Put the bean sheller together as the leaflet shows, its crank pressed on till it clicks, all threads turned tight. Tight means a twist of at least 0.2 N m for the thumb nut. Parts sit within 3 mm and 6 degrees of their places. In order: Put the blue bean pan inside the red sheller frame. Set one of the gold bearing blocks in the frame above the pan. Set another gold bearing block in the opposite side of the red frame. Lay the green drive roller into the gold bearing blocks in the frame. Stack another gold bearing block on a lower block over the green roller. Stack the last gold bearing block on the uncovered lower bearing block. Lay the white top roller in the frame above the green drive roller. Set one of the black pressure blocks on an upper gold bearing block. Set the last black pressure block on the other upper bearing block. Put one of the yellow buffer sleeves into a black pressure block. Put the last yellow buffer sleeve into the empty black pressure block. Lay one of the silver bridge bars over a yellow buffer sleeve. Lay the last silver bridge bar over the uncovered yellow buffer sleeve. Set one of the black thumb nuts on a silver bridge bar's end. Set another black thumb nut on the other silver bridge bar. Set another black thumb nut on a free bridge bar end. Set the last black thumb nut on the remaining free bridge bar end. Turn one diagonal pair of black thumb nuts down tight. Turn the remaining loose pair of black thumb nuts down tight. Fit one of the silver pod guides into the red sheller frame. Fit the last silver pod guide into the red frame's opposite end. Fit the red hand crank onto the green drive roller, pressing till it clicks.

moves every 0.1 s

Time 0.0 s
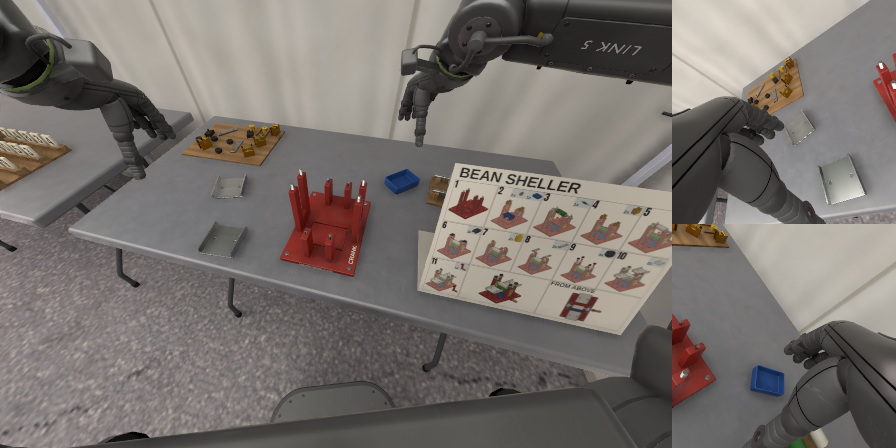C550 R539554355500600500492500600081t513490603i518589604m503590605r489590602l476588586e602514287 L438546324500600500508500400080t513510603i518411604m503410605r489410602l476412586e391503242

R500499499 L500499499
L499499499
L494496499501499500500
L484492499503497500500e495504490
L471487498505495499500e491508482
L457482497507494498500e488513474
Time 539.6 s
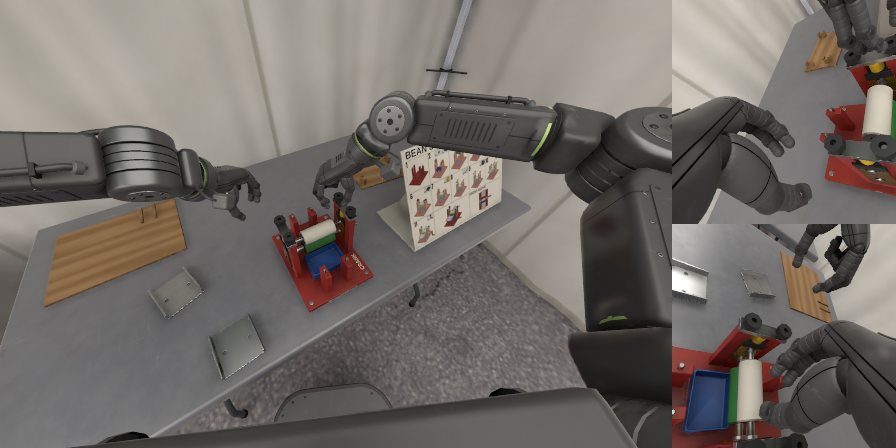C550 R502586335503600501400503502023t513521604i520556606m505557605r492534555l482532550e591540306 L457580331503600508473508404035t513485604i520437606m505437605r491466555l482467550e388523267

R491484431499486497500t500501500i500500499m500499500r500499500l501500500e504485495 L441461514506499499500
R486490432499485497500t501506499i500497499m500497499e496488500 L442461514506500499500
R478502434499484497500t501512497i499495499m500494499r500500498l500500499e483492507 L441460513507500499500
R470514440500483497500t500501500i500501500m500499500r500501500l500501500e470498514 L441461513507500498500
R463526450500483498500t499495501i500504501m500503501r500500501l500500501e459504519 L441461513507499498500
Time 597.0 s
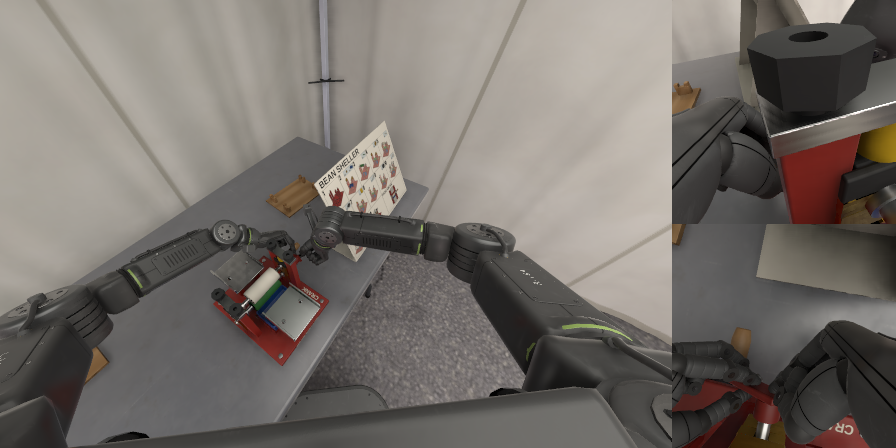C550 R477645340422560484548575546000t518537567i515540605m506537562r492534556l481532550e567588305 L469648344551582473446506416002t513471605i521457605m505455605r492464547l482465542e400589275

R498501496i499501500 Li495513494m500502499
R503501502i500499500
R509501504
R516498503
R524495498i500499500 L501499500
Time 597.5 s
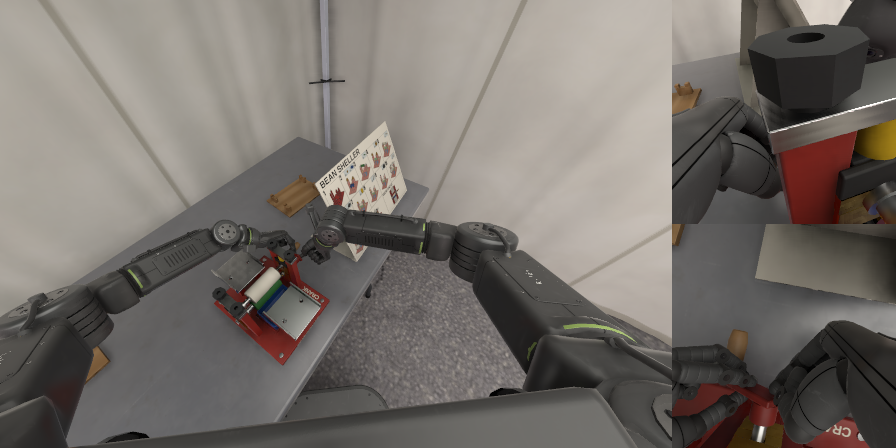C550 R478645341422560483548575546000t518537567i514541605m506537562r492534556l481532550e569588306 L470648345551582474446507416002t512470605i518456606m506455605r492464547l482465542e400589276

R531492491 L502499501
R534489484 L502499501
R534488482 L502499502
R525490486
R515494491
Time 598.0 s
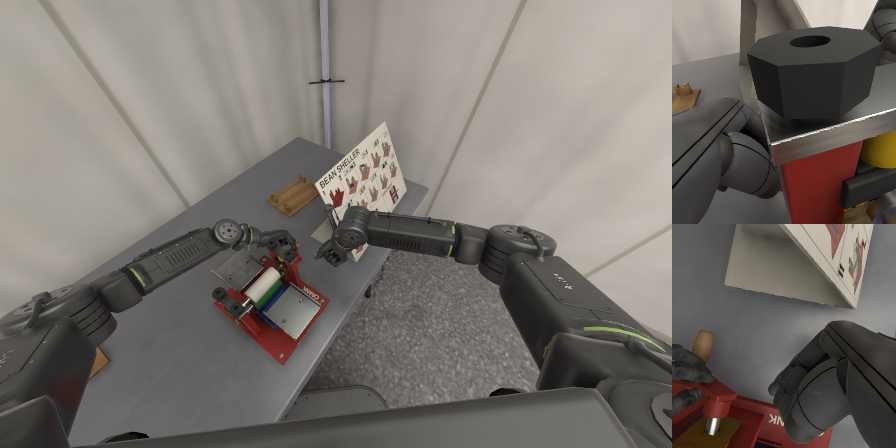C550 R491642337422560483548575546000t518537567i515539604m506537562r492534556l481532550e582586302 L470648345551582473446506416002t512470605i518456606m506454605r492464547l482465542e401590277

R506498496
hold
Lt502482494i498514494m500504498
hold
R495501502
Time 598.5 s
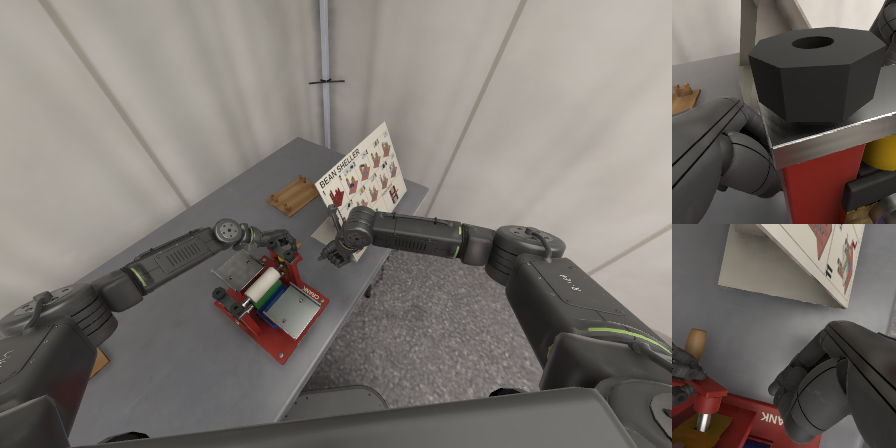C550 R492641336422560483548575546000t518537567i515539604m506537562r492534556l481532550e583586302 L470648346551582473446506416002t512470605i518456606m506454605r492464547l482465542e401590277

R487504506e484500507
R478507510
R473509513
R472508513
R475507512
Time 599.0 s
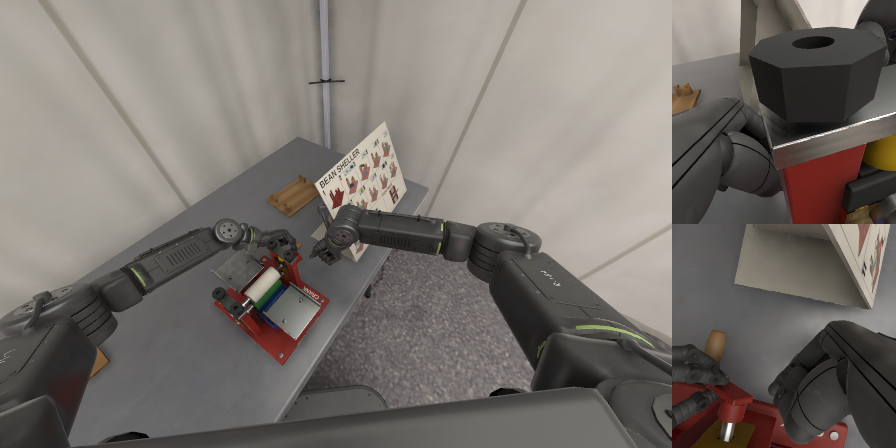C550 R486644340422560482548575546000t518537567i515539604m506537562r492534556l481532550e575587305 L470648346551582473446506416002t512470605i518456606m506454605r492464547l482465542e401590277

R479505508
R484503504
R488501498 L500499499
R491500494 L499499498
R493500491 L499499497
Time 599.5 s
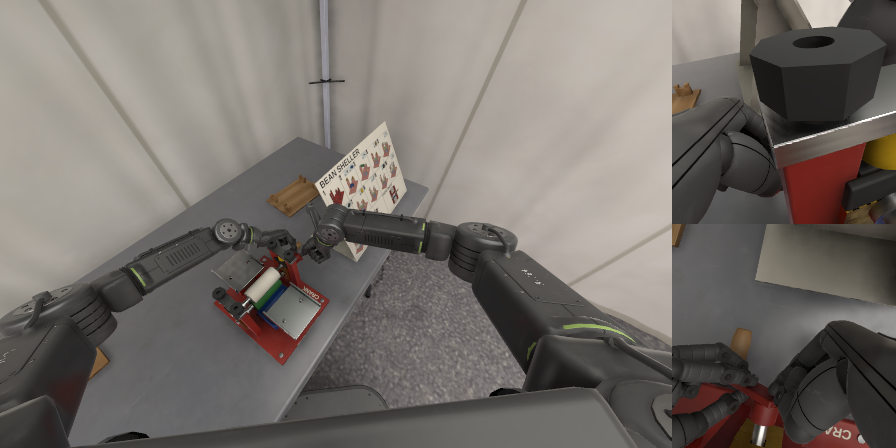C550 R478645342422560483548575546000t518537567i515539604m506537562r492534556l481532550e568588306 L470648345551582473446506416002t512470605i518456606m506454605r492464547l482465542e401590277

R493499490 L499499496
R492500488 L499499497
R491500487
R491501486
Ri500499500 Lt503481493i498512494m499502499
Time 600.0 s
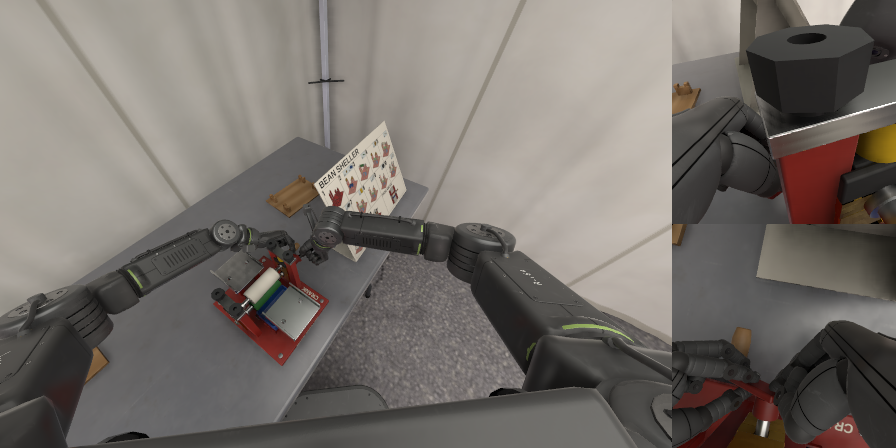C550 R477645340422561484548574546000t518537567i515543605m506537562r492534556l481532550e567588305 L469648344550582473446506416002t512471605i518457606m506456605r492464547l482465542e400589275

R494502492
R499503499i500497499
R504503504i500495498
R510502507e506496501 Lt502481493m500505496
R518498504i500496499
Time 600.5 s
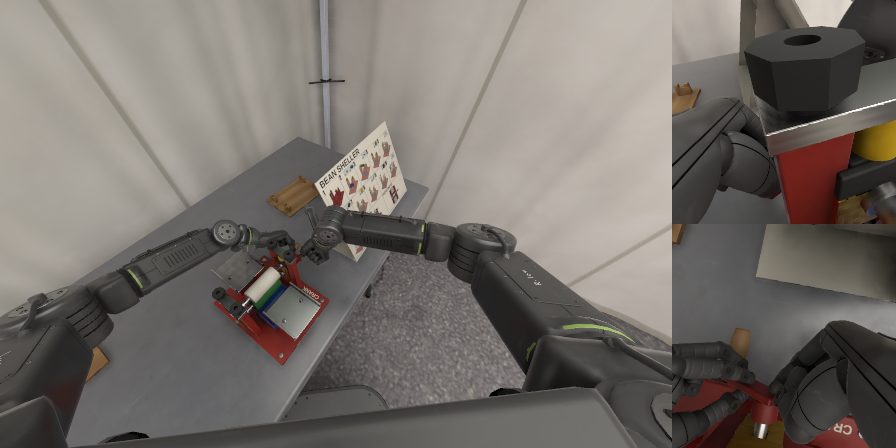C550 R477645341422560483548575546000t518537567i515541605m506537562r492534556l481532550e568588306 L469648344551582473446506416002t512471605i514457605m505455605r492464547l482465542e400589276

R527494497i500496499 L501499501
R534490488i500499500 L501499502
R538488482i500502501 L502499502
R533488482 L502500502
R521492488 Le502498504
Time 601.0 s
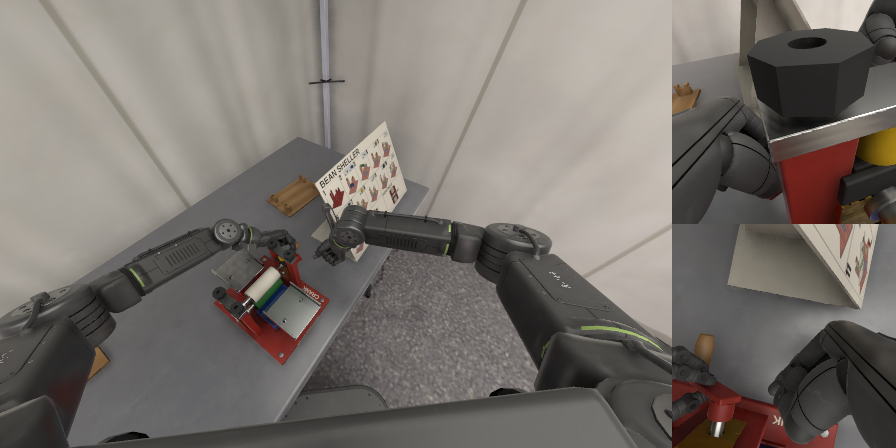C550 R489642338422560483548575546000t518537567i515539604m506537562r492534556l481532550e581586303 L470648345551582473446506416002t511471605i514457605m506456603r492464547l482465542e401590277

R510496494
hold
L500499501
Lt501480493m499504498
L500499500t501485495i502510496m499503499
Lt500495499i501503499m500501500
L499500499t500501500i499499500m500499500
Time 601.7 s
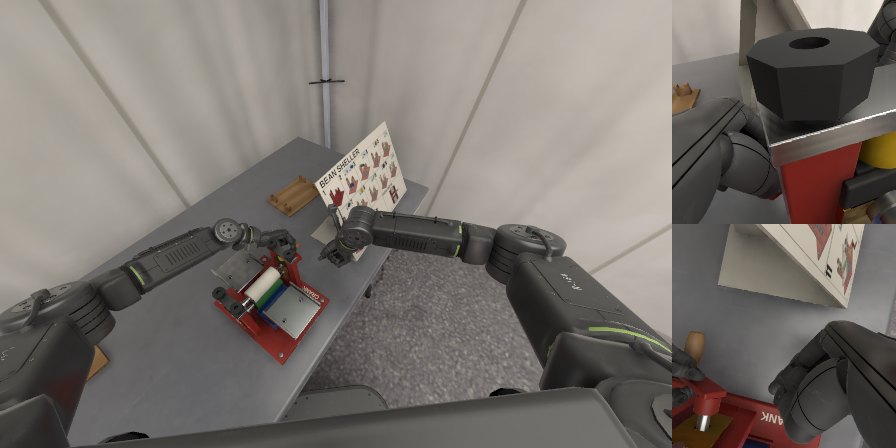C550 R492641336422560483548575546000t518537567i515540605m506537562r492534556l481532550e583585302 L470648345551582473446506416003t511472605i516457605m505456604r492464547l482465542e401589277

Lt500501500i498499500m501499500
Lt500501500i499498500m500498500
Lt500502500i499498500m501497500
Lt500504499i500493500m500493500r500500501l500501502
Lt501505499i502490500m500491501r500501503
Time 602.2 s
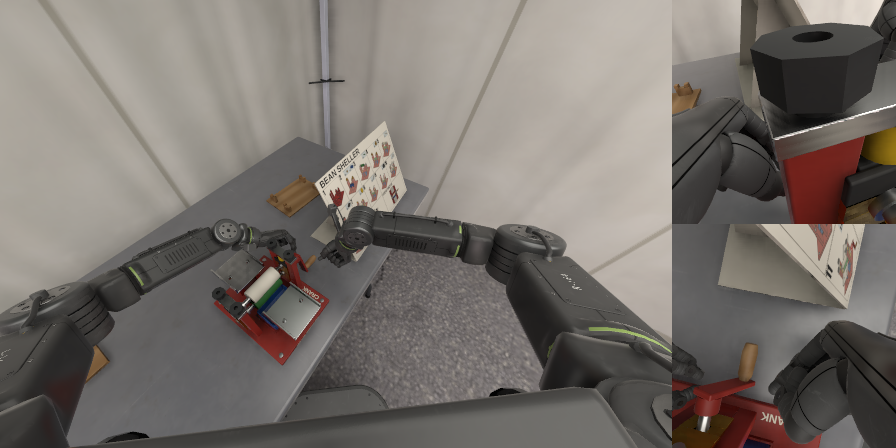C550 R492641336422560483548575546000t518537567i515540605m506537562r492534556l481532550e584585302 L470648345551582474446507416009t511475605i514454605m505453603r492464547l482465543e401589277

Lt501503499i504491500r500502506l501502505
Lt501501499m500496501l500500503
R502498498 L500497499i503497501l500501502
R508491496 L494489502t500499500r500500502l500500501
R515483492 L488478505t500502500i502496500m500496500r500500502l500500501
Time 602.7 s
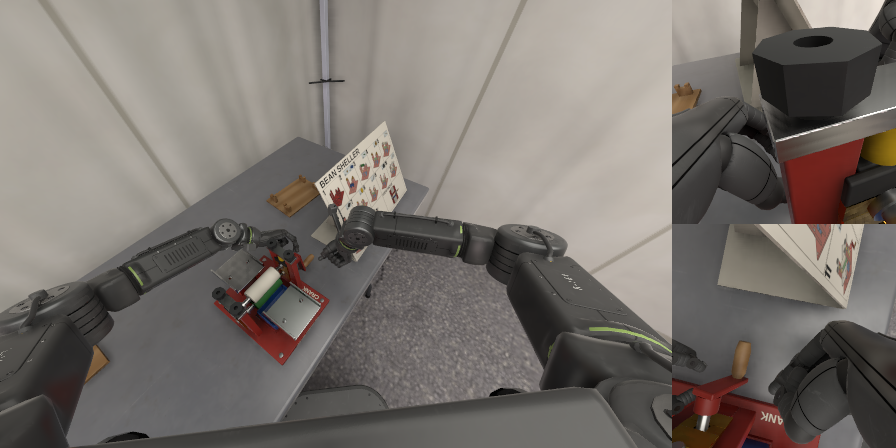C550 R493640336422560483548575546000t518537567i515540605m506537562r492534556l481532550e584585302 L469647345551582473446507416020t512478604i519445606m505445605r492466553l482467547e400588277

R521476490 L484468508t500508501i501491500m500491501l500500501
R524473488e526483494 L483461509t500509500i501490500m500490500r500500502l500500501
R525472488 L483455511l501501502
R526472488 L484452511
R525472488 L485450511l500500501
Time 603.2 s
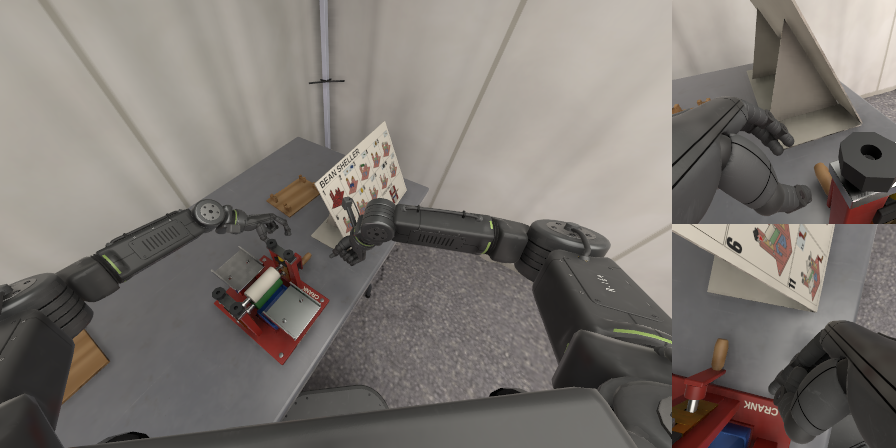C550 R502630332422560483548575546000t518537567i515540605m506537562r492534556l481532550e594579299 L463633350551582474446507416039t512486604i520435606m505435605r492466555l482467549e396582277

R524473489 L486453510l500500501e493478505
R517481491 L490465507
R510489495 L494480504
hold
hold
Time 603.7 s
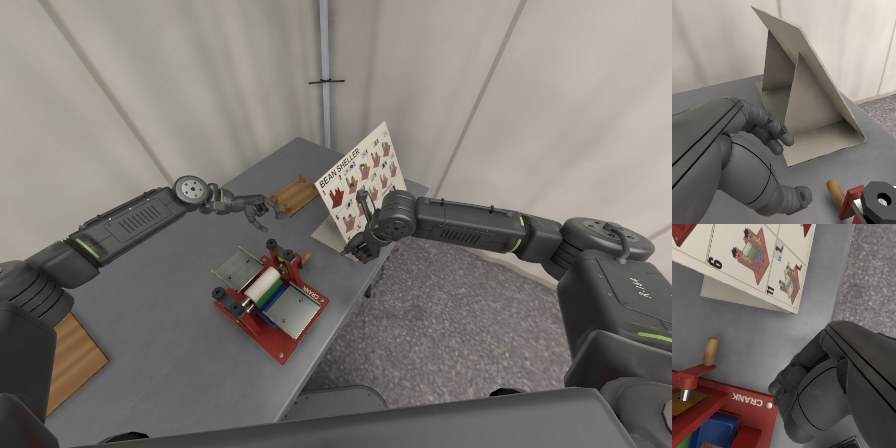C550 R508623329422560483548575546000t518537567i515540605m506537562r492534556l481532550e600575296 L459620353551582474446507416039t512487604i520434606m505435605r492466555l482467550e394575278

hold
hold
Rt500500502i499502501m500500501 L501499498
Rt499498515i499514503m499500510r500499504l500500501
Rt497484532i500532503m498512529r499501521l501498512
Rt496464534i501539501m498531539r498523542l499509532
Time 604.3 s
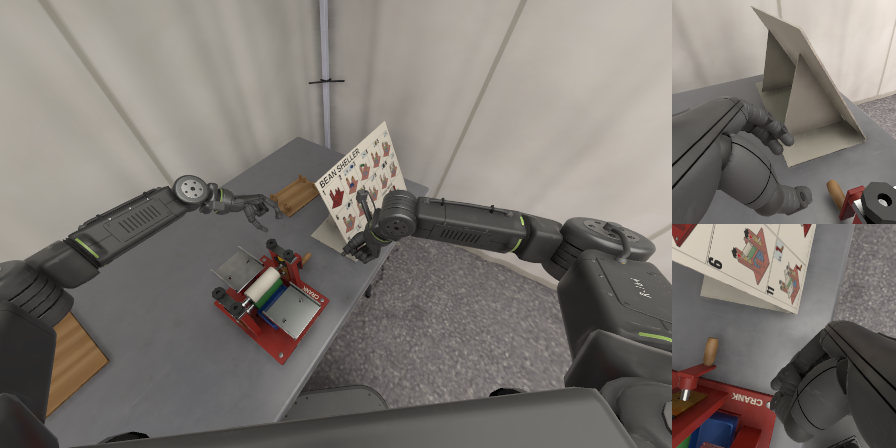C550 R508623329422560483548575546000t517535582i514551607m505537574r492532562l482531553e601575296 L459620353551582473446507416039t512487604i520434606m505435605r492466555l482467550e394575278

Rt496456522i503535498m499549532r497546542l496536539
Rt498468507i504524496m500538515r499554525l494555524
Rt499482499m500523502r500534506l496547505
Rm500511499r500518499l499523495
Ri500502499r500507499l500509496
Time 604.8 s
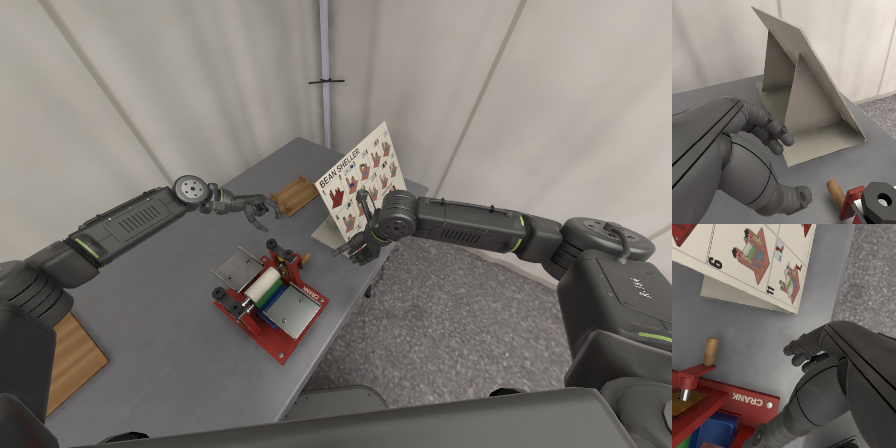C550 R508623329422560483548575546081t513491604i518589604m503586605r490586603l476584588e601575296 L459620353551582473446507416039t512487604i520434606m505435605r492466555l482467550e394575278

hold
hold
hold
hold
hold
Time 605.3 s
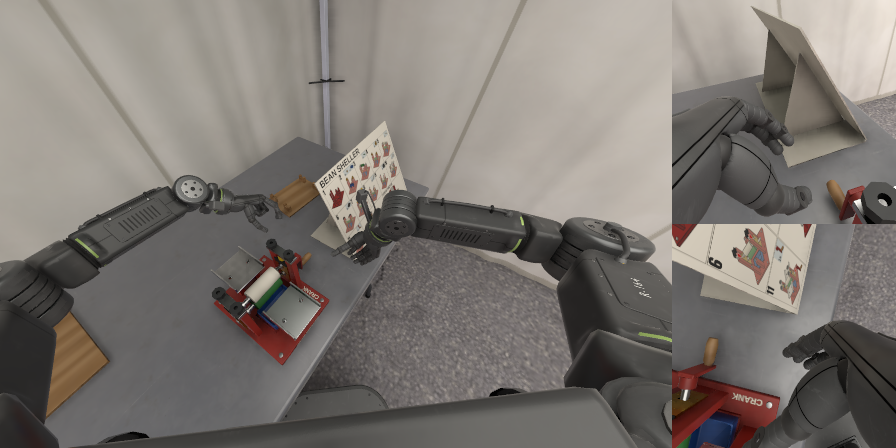C550 R508623329422560483548575546081t513490603i517586605m503590605r490590602l476587586e601575296 L459620353551582473446507416039t512487604i520434606m505435605r492466555l482467550e394575278

hold
hold
hold
hold
hold
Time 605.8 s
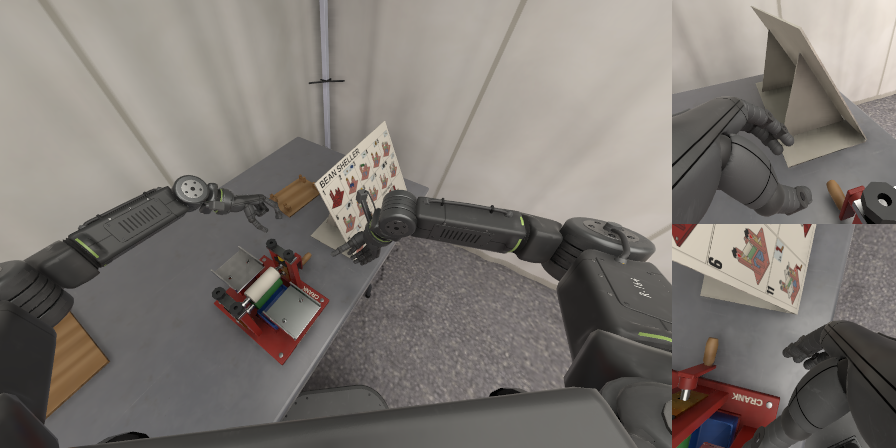C550 R508623329422560483548575546081t513490603i517586605m503590605r490590602l476587586e601575296 L459620353551582473446507416039t512487604i520434606m505435605r492466555l482467550e394575278

done
